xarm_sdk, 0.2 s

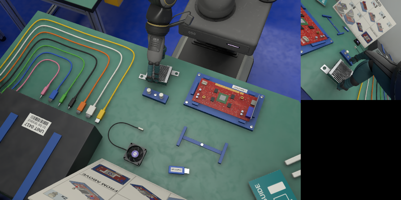R 438 -57 47, 0 0 -100, 100 10 0, 71, tips 13 -3 105, 20 79 107, 5 81 105. Base. Camera 845 165 801, -36 -24 -90, -41 91 -8
arm.set_servo_cartesian([437.6, -57.3, 47.2, -179.8, -0.1, 95.7])
arm.set_gripper_position(746)
arm.move_thumb(12.5, -3.0, 104.6)
arm.move_index(19.7, 79.4, 107.1)
arm.move_middle(5.5, 81.3, 105.2)
base.move(0.0, 0.0, 0.0)

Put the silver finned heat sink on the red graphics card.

arm.set_servo_cartesian([437.1, -56.9, 38.1, -179.8, -0.1, 95.7])
arm.move_thumb(12.8, -3.0, 104.9)
arm.move_index(20.3, 82.6, 105.4)
arm.move_middle(5.4, 81.5, 105.2)
